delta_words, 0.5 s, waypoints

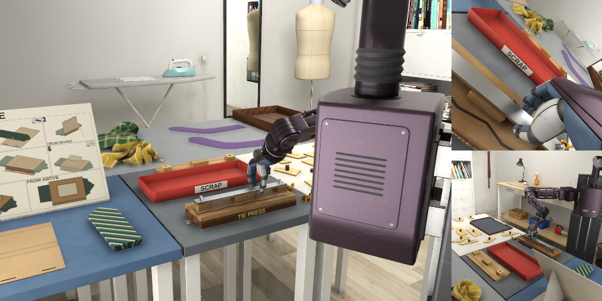R 90 431 1080, 0 100 0, -49 0 87, 19, tips 13 23 104, 20 55 105, 6 55 105, -8 34 53, -18 33 48. Base. Camera 485, 0 29 96, 100 0 0

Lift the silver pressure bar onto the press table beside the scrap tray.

R left 2 up 18 away 3 tipaway 2 ccw 1 tipright 4 close 15t502519493i499491497m499489495r500500497l501500497 B500500500
